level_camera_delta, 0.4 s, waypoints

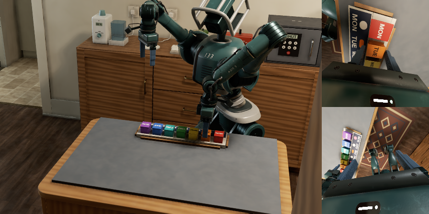R -44 609 1792, 0 100 0, -39 0 92, 110. L 210 840 1559, -1 100 -1, -21 -1 -98, 56. Base. Camera 905, 1 43 90, 100 -3 0

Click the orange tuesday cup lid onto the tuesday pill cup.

R500500500 L500461500500500500519 B500500500
